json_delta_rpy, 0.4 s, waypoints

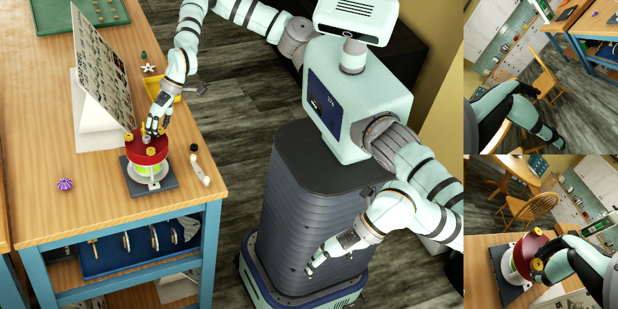R 537 -142 154, 0 0 -100, 89 45 0, 22, tips 10 24 104, 20 58 105, 5 59 105. L 356 448 248, 0 0 -100, -100 0 0, 81, tips 13 10 103, 18 -89 104, 3 -90 105. Base. Camera 841 877 1188, -32 -61 -73, -92 39 8

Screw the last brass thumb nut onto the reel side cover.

{"right": {"position": {"x": -0.1, "y": 0.2, "z": -0.1}, "rotation": {"roll": -0.1, "pitch": 0.2, "yaw": 9.6}, "grip": 0.28, "thumb": {"thumb_x": 0.6, "thumb_y": -0.2, "thumb_z": 0.2}, "index": {"index_x": 0.0, "index_y": -0.5, "index_z": 0.2}, "middle": {"middle_x": -0.1, "middle_y": -1.0, "middle_z": -0.3}}, "left": {"position": {"x": -0.3, "y": 0.1, "z": 0.0}}, "base": {"forward": 0.0, "left": 0.2, "turn_left": 0.0}}
